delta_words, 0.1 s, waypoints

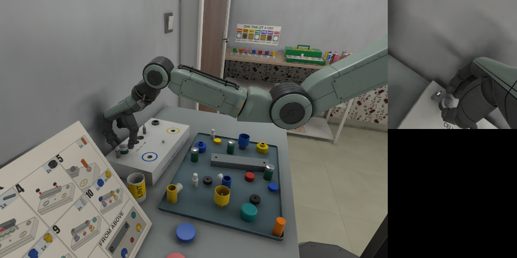R -207 398 614, 0 100 0, -96 0 29, 32, tips 19 31 149, 31 81 150, 8 82 150, -14 50 75. Base. Camera 1291, 2 49 87, 100 -4 0

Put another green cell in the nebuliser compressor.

R right 8 up 12 away 2 open 4t500498501i500502500m500501500r501499504 B500500500
